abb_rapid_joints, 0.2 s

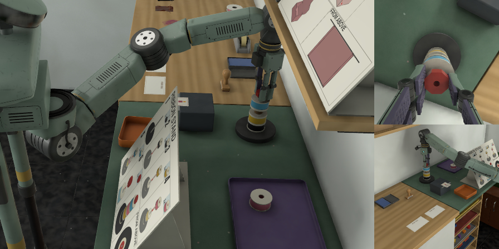R joints -39 115 88 50 71 107 -28, 843 121 156, 0 0 -100, -24 97 0, 32. Torso joints 618. Base. Camera 339 -1027 910, 19 79 -59, 98 -19 5
MoveAbsJ [-38.5,114.7,88.4,50.2,71.3,106.6,-28.4], vmax, fine, tool0;
g_MoveTo 32.1;
Set_torso [618.4];
Set_base [0.0,0.0,0.0];

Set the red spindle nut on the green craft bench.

MoveAbsJ [-38.6,115.2,89.6,50.3,70.2,106.0,-44.2], vmax, fine, tool0;
g_MoveTo 0.8;
